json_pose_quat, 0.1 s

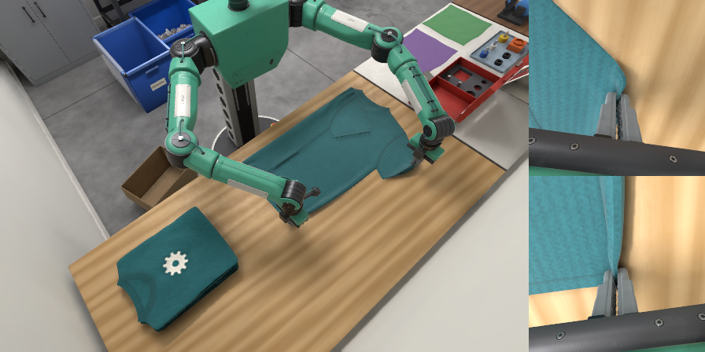R 723 -240 838, 0 -1 -100, 99 11 0, 4. L 804 286 855, -1 -1 -100, 100 10 -1, 4. Base. Camera 1074 -506 1900, -46 23 -86, 55 83 -7
{"right": {"position": [0.723, -0.240, 0.838], "rotation": [0.002, 0.667, 0.745, -0.002], "gripper": 0.004}, "left": {"position": [0.804, 0.286, 0.855], "rotation": [0.002, -0.672, -0.741, 0.006], "gripper": 0.004}, "base": [0.000, 0.000, 0.000]}

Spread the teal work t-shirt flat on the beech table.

{"right": {"position": [0.720, -0.241, 0.848], "rotation": [0.012, 0.667, 0.745, 0.013], "gripper": 0.005}, "left": {"position": [0.799, 0.286, 0.883], "rotation": [-0.004, -0.672, -0.741, -0.004], "gripper": 0.005}}
